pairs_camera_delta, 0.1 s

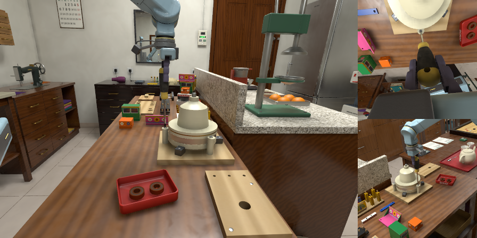R -48 -140 627, -3 96 28, 20 28 -94, 31. Base. Camera 312, 2 -95 -31

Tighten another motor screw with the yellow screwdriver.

position x=+0 y=-6 z=-3 rotation rx=+0.0 ry=-0.8 rz=-0.2 grip=-31 | base forward=+0 left=+0 turn_left=+0.0
